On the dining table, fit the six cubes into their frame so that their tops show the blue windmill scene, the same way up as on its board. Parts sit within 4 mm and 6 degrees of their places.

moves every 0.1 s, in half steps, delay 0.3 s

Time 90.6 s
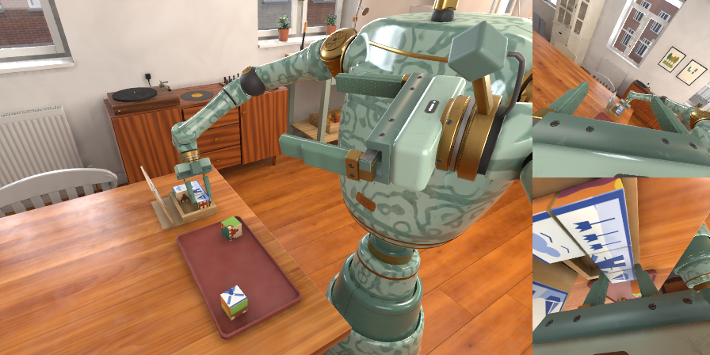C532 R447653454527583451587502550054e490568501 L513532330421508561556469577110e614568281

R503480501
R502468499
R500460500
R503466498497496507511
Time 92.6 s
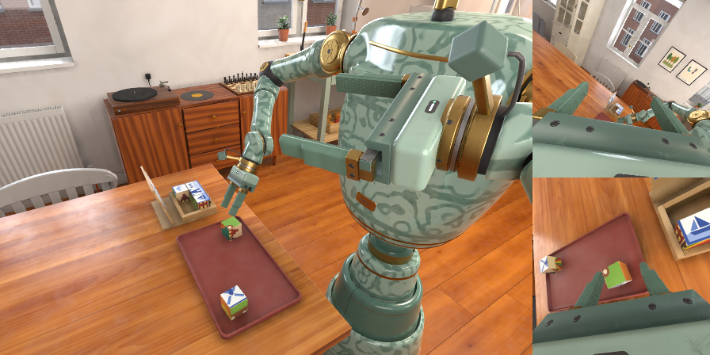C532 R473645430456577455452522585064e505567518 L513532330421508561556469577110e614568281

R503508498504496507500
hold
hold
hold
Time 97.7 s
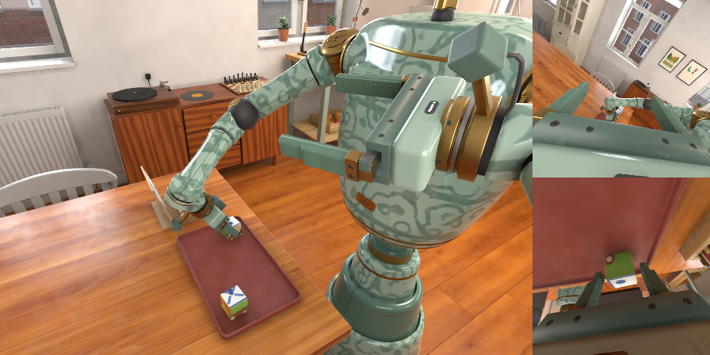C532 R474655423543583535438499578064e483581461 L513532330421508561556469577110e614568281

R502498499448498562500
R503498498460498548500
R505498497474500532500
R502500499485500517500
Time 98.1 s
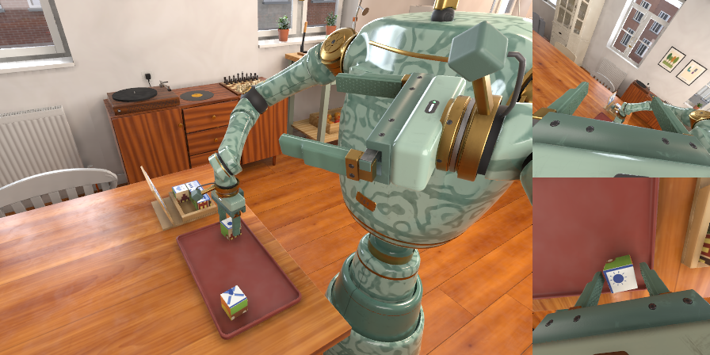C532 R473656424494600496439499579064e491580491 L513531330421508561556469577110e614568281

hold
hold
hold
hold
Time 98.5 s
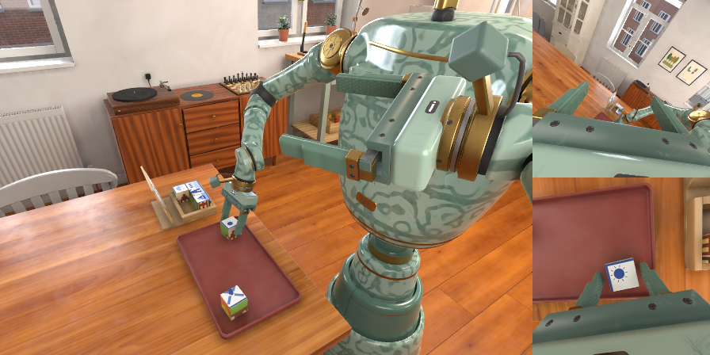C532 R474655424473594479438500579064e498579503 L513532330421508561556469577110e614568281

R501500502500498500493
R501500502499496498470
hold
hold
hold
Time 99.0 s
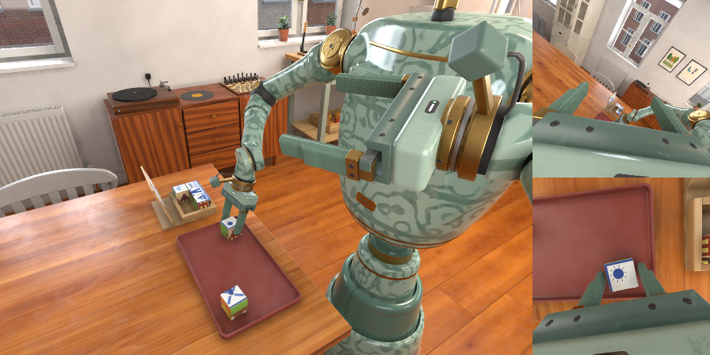C532 R474655424473594479438500578045e498579503 L513532330421508561556469577110e614568281

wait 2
R500482500
R498462501
R488436508502502499500
R472422519503504501500
R445438537500506500500
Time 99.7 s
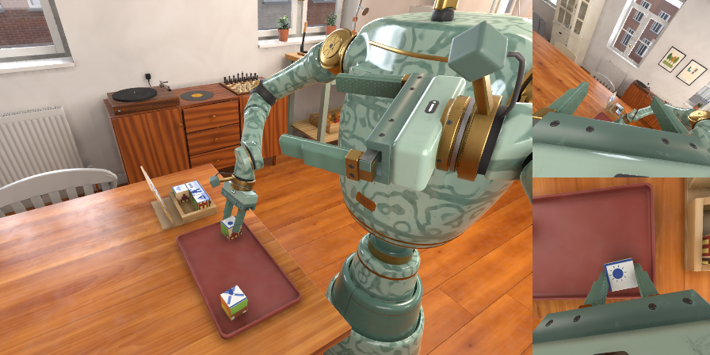C532 R474655424474594478437501578044e498578503 L513532330421508561556469577110e614568281

R419464552500510500500
R404484562500512500500
R401494564501512502500
R412500559501510502500
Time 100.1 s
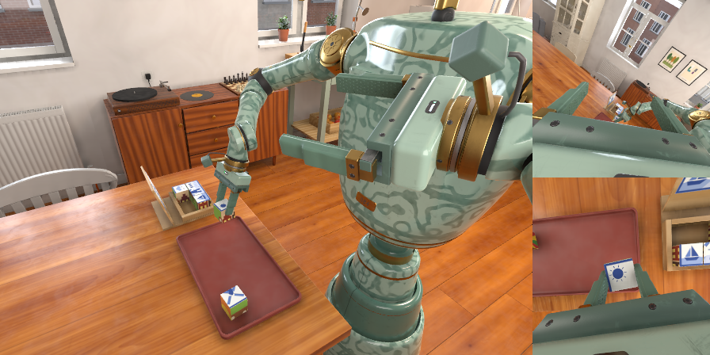C532 R469641427474594479438500579044e496569508 L513532330421508561556469577110e614568281

R426502548499508503500
R445508537499506503500
R462510526500506500500
R478508515
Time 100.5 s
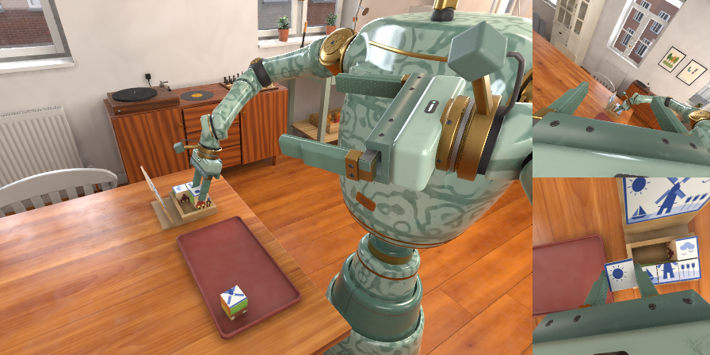C532 R446638442472594482446500584044e496563511 L513532330421508561556469577110e614568281

R492506506
hold
hold
hold
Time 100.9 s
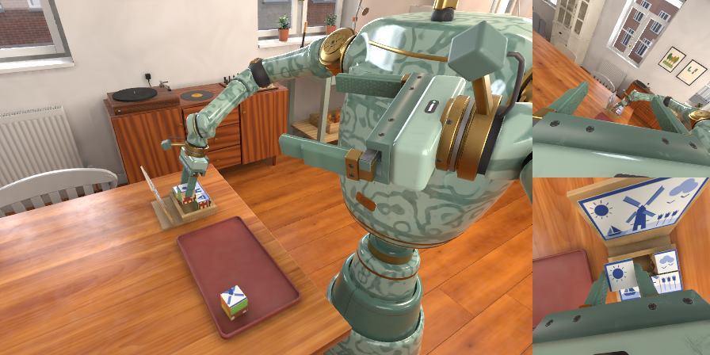C532 R437640448471594483450500586044e495563510 L513532330421508561556469577110e614568281

R501504502
R502508503
R502514503
R502522503498500501500
R502526503
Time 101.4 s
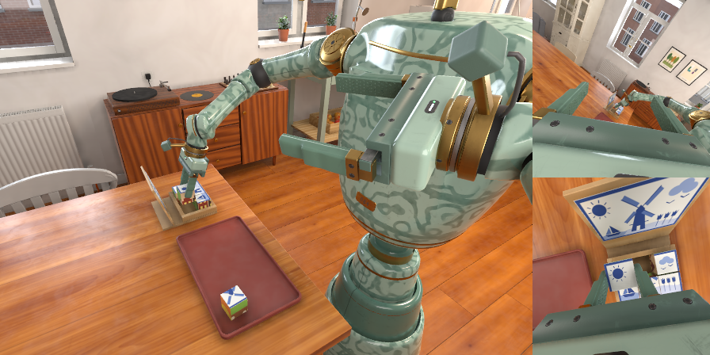C532 R437641448471594483450500586044e495564510 L513532330421508561556469577110e614568281

R504528502
R503528501
R502528499
R502526499
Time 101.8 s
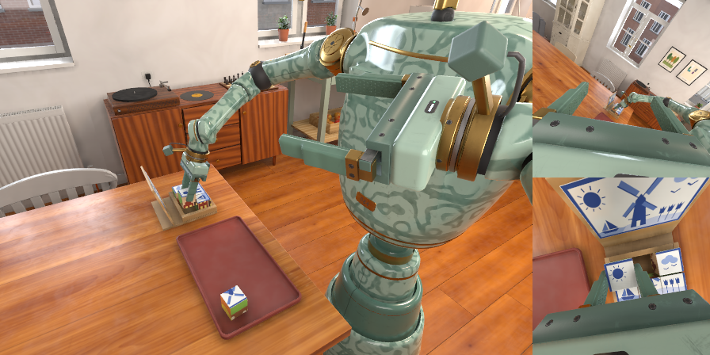C532 R437645448470594482450501586044e496566510 L513532330421508561556469577110e614568281

R502522499
R502516499
R502510499
R500504500
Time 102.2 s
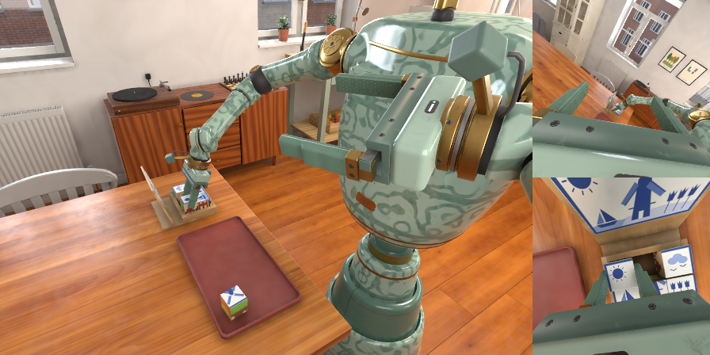C532 R437652449470594482450501586044e496569508 L513532330421508561556469577110e614568281

hold
hold
R500500500500500500510
R500500500500500500509
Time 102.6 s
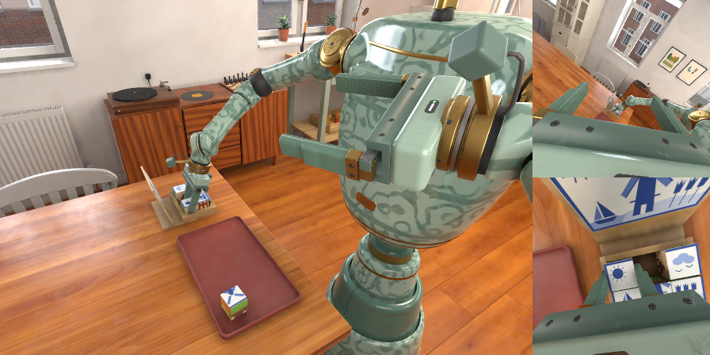C532 R438655448470594482450501586044e496570507 L513532330421508561556469577110e614568281

R500500500
hold
R500490500
R500476500
R500460500
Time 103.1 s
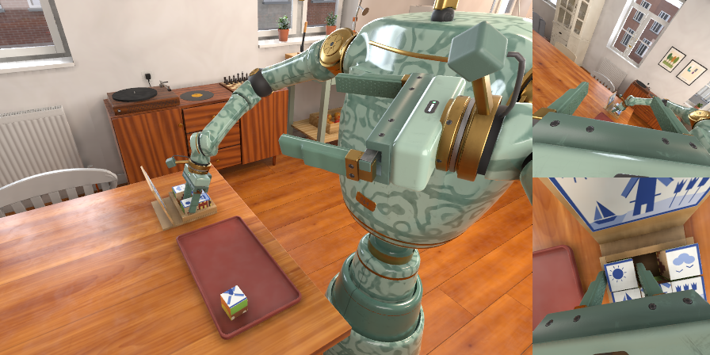C532 R437655448470594482450501586053e496570507 L513532330421508561556469577110e614568281

R502448499
R508456490502500499511
R517478472502500496500
R530494444504498495500
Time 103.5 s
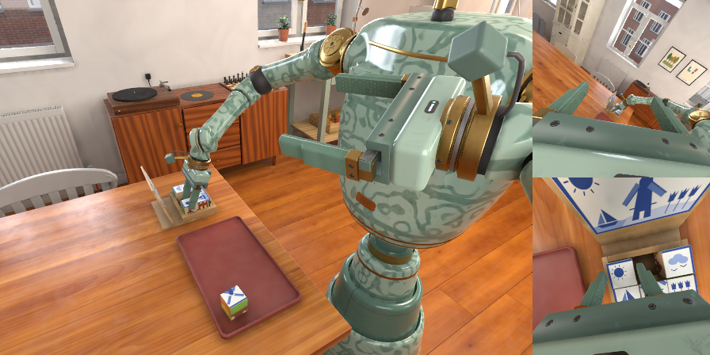C532 R437650448470594482450501586053e496568508 L513532330421508561556469577110e614568281

R542500416504496492500
R552500398508496490500
R557498387508498490500
R560498385508496490500
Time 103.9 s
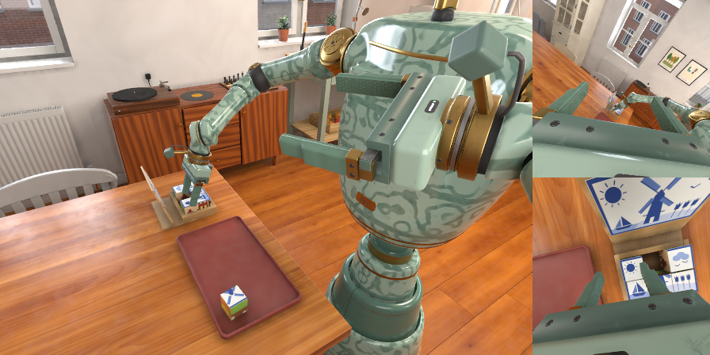C532 R441644441472595483449500586064e494567507 L513532330421508561556469577110e614568281

R560498385508496490500
R560500385507496488500
R560500385507496488500
R561498387507496488500
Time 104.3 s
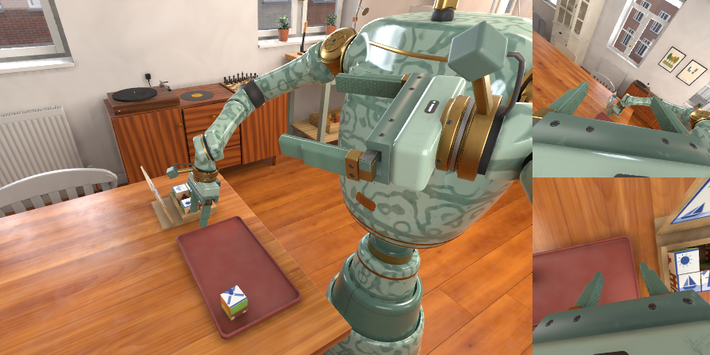C532 R452644421479597488447500585064e488576490 L513532330421508561556469577110e614568281

R561498387507496488500
R559500388508496490500
R557502392508496490500
R550508406506496491500
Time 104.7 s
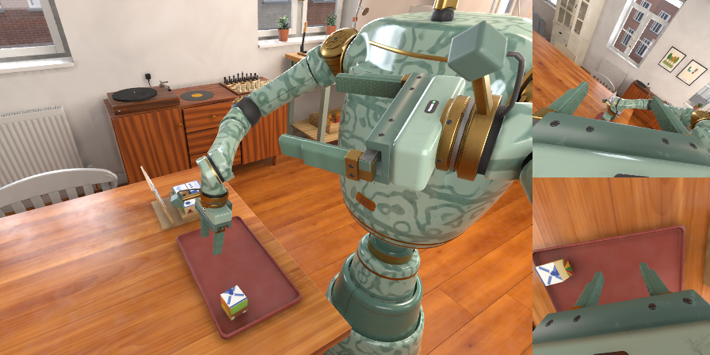C532 R465644395488599493444500583064e485582466 L513532330421508561556469577110e614568281

R540516427503498493500
R526518453501498494500
R512514478
R504508492
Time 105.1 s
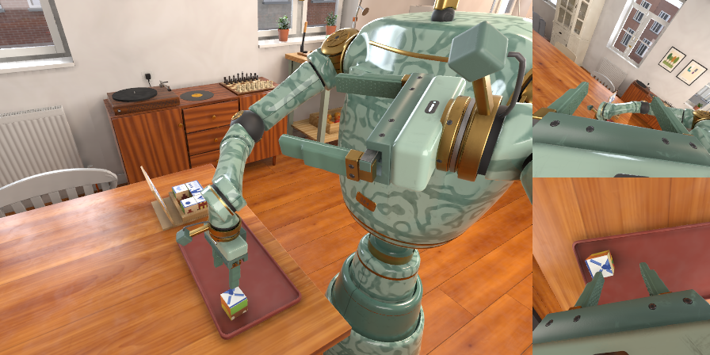C532 R478645370497600499442499581064e488583440 L513532330421508561556469577110e614568281

hold
hold
hold
R501508497
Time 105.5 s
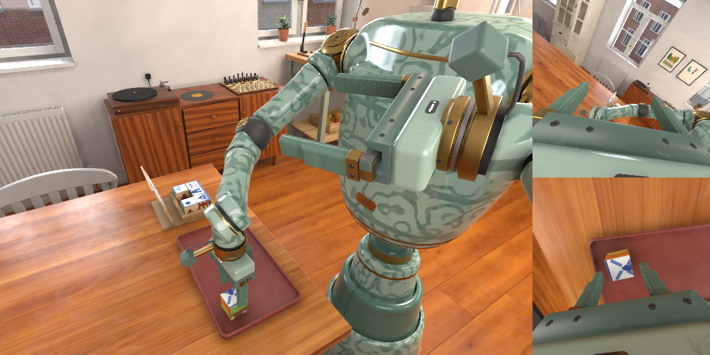C532 R483649361500600500441500581064e492584432 L513532330421508561556469577110e614568281

R502516496500500500493
R503518498
R502516499
R501510502
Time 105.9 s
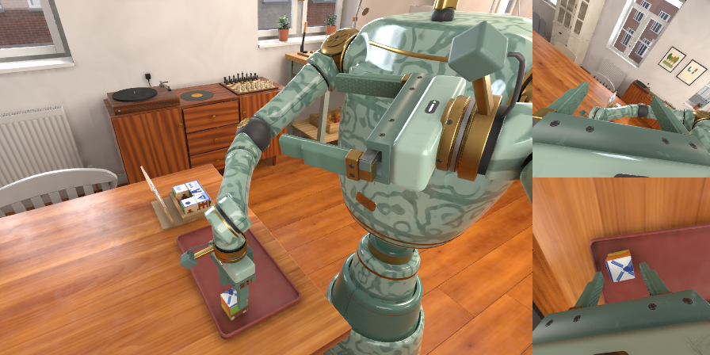C532 R483650361500600500441500581064e492584432 L513532330421508561556469577110e614568281

R501502502
hold
R500498500500500500477
R500500500
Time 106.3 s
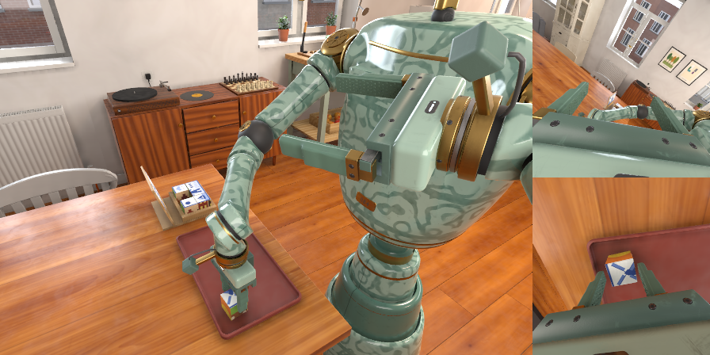C532 R483653361500600500441500581057e493585431 L513532330421508561556469577110e614568281

hold
hold
hold
hold
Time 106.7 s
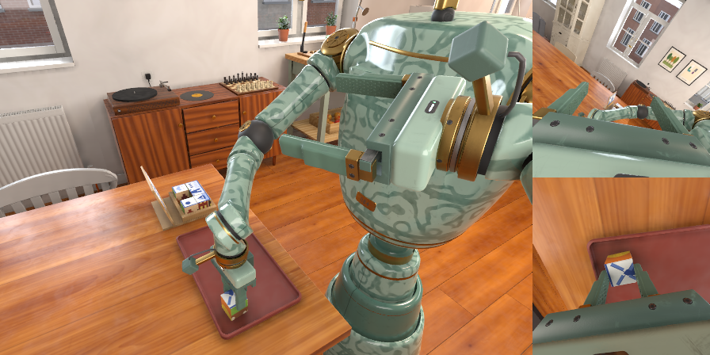C532 R483653360500600500441500581044e493585431 L513532330421508561556469577110e614568281

R500484500
R499464503500502500500
R495438511500506500500
R488422525500512500500
R474432551500524500500
R460452577501538497500
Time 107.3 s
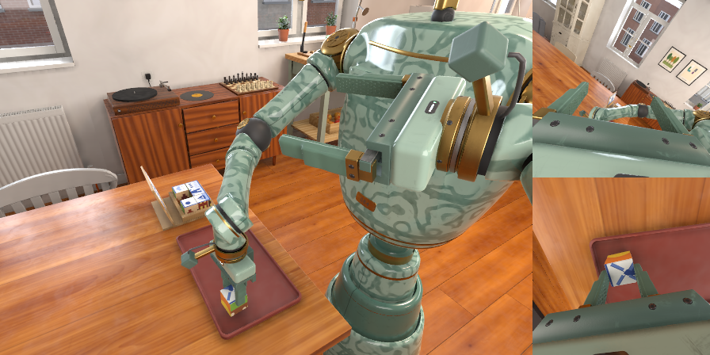C532 R483648361500600500442500581044e492584432 L513532330421508561556469577110e614568281

R449476600501548497500
R442492611500554500500
R442500614500556500500
R442500614502556499500
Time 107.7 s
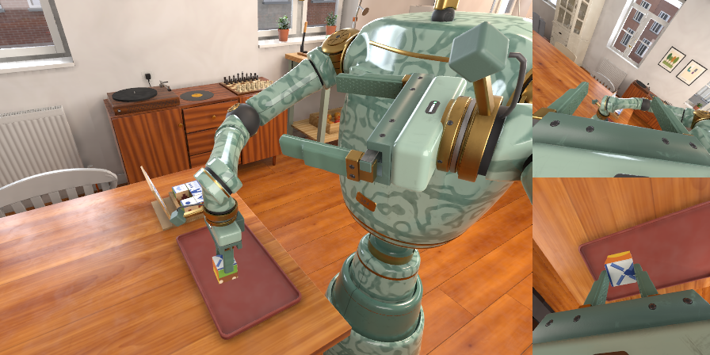C532 R476635374500600499461501592044e484579443 L513532330421508561556469577110e614568281

R442500614502554499500
R442500614500554500500
R442500614500556500500
R442498614500556500500
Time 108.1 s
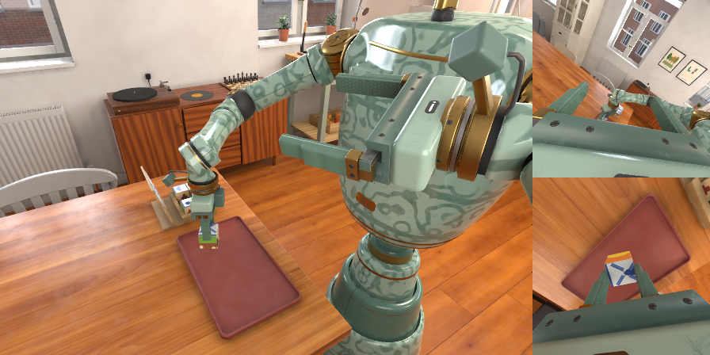C532 R465635396500600500498500600044e481576466 L513532330421508561556469577110e614568281

R443500613500554500500
R442498611501554502500
R445498607503552501500
R450500601500548500500
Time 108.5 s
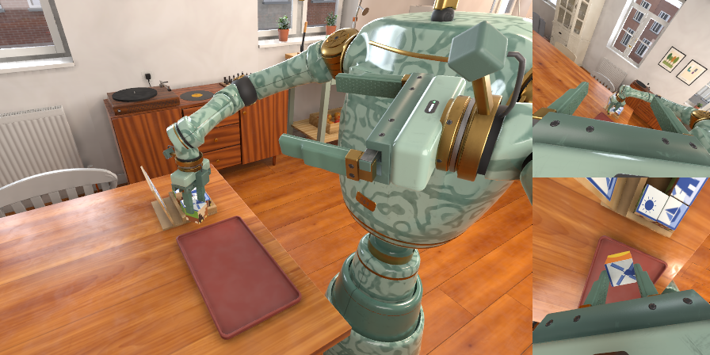C532 R451635421501600499540500592044e483571486 L513532330421508561556469577110e614568281

R457504587500542500500
R463508571501534502500
R473514552501526502500
R481516537501518502500
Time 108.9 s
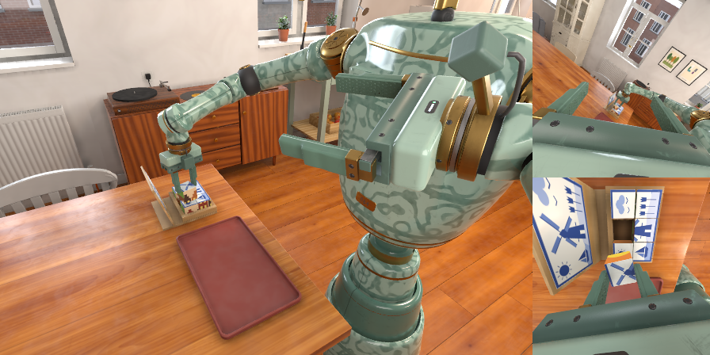C532 R438635447500600500575500566044e487566497 L513532330421508561556469577110e614568281

R490514521500510500500
R498508508
R501504502
hold
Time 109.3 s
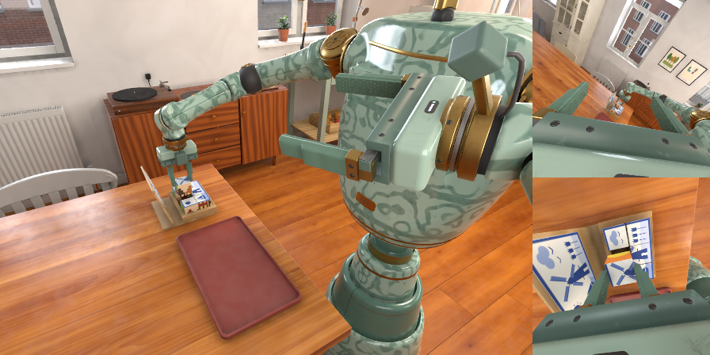C532 R432638458500600500586500551044e488565500 L513532330421508561556469577110e614568281

hold
R500498500
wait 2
R502500499
R502502499
R502508499
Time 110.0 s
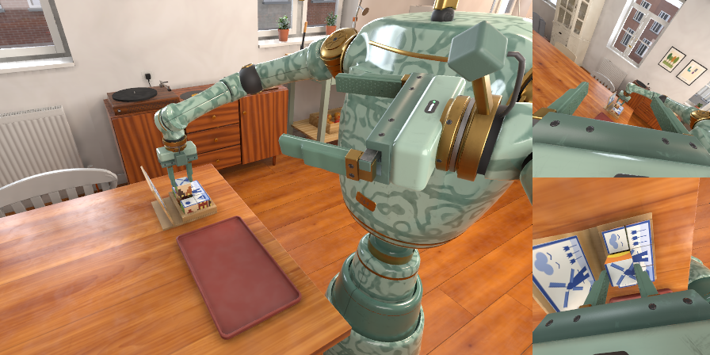C532 R432639459500600500586500551044e488566500 L513532330421508561556469577110e614568281

R500514500500502500500
R500520500
R500524500
R503524501
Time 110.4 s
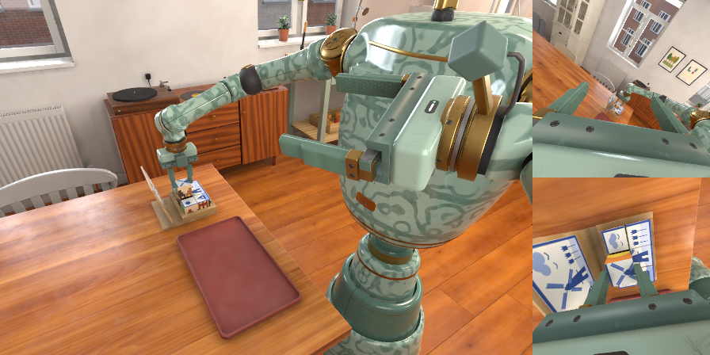C532 R432640458500600500586500551044e488566500 L513532330421508561556469577110e614568281

R503524501
R501522502
R500520500
R500514500
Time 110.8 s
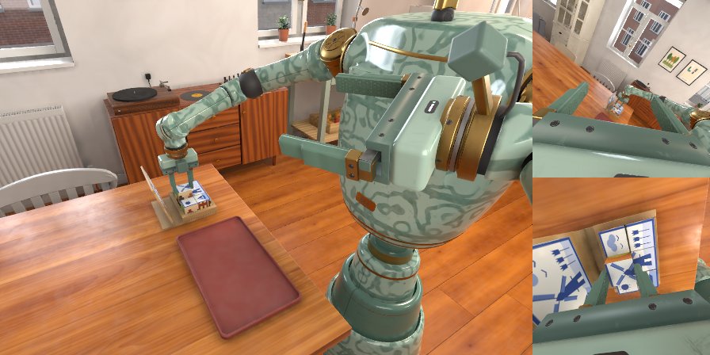C532 R432646458500600500587500550044e489569498 L513532330421508561556469577110e614568281

R500508500
R500504500
hold
hold
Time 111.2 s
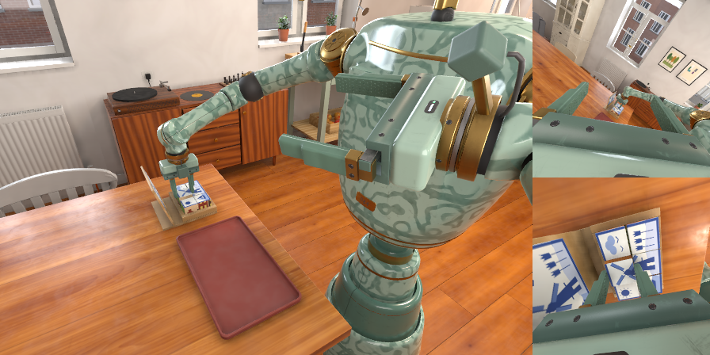C532 R432650458500600500587500550044e489571496 L513532330421508561556469577110e614568281

R500498500500500500510
R500498500500500500509
hold
hold
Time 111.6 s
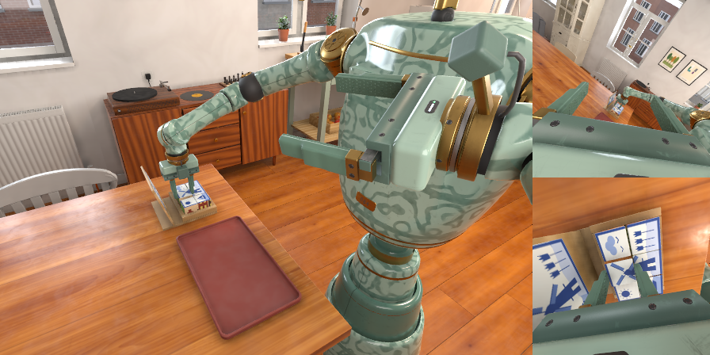C532 R432651458500600500587500550046e489571496 L513532330421508561556469577110e614568281

hold
R503488501
R503474501
R501454502
R505436504500500500527
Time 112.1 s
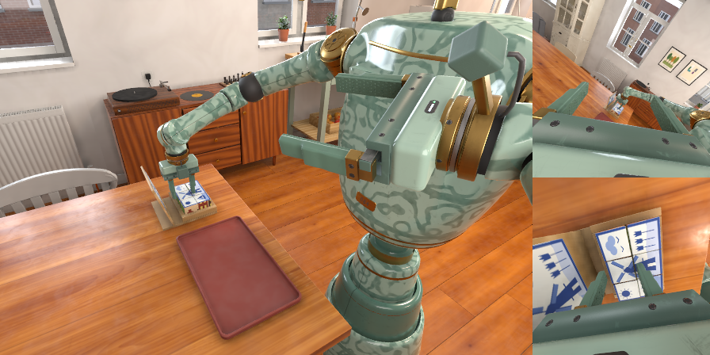C532 R432650458500600500587500550053e489571496 L513532330421508561556469577110e614568281

R516424509
R526424517
R533434521
R536446521
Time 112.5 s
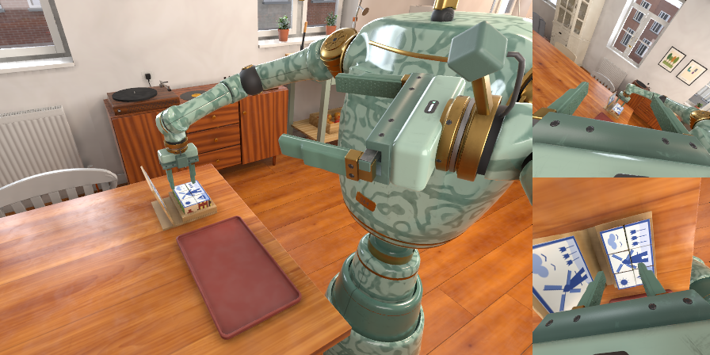C532 R433639459500600500587500550073e489567500 L513532330421508561556469577110e614568281

R530468516
R519486511
R509496506
hold
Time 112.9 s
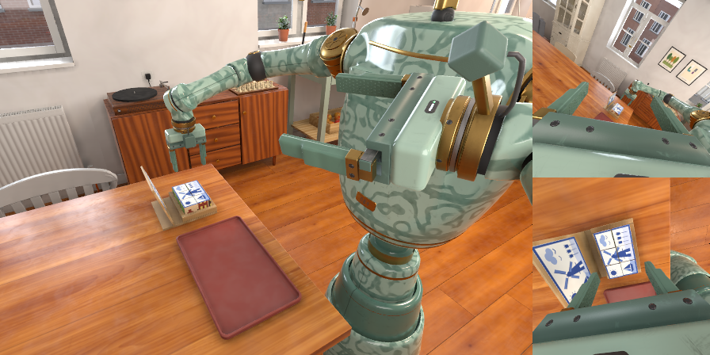C532 R440625463499600500587500550080e493558509 L513532330421508561556469577110e614568281

hold
hold
hold
hold
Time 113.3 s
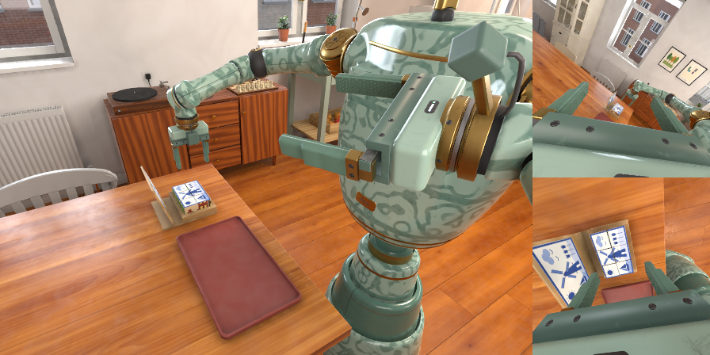C532 R442624464500600500587500550080e494556512 L513532330421508561556469577110e614568281

hold
hold
hold
hold
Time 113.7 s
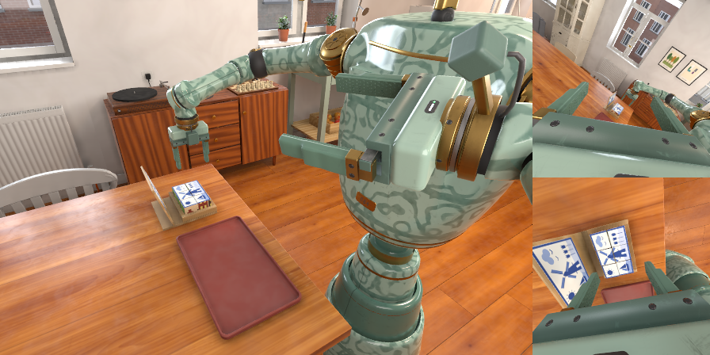C532 R442624464500600500587500550080e494556512 L513532330421508561556469577110e614568281

hold
hold
hold
hold
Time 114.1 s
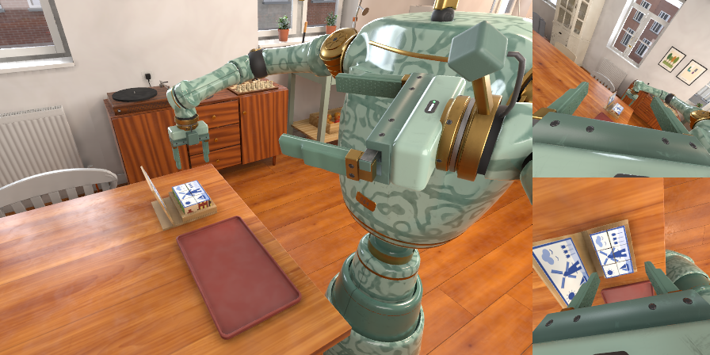C532 R442624464500600500587500550080e494556512 L513532330421508561556469577110e614568281

done
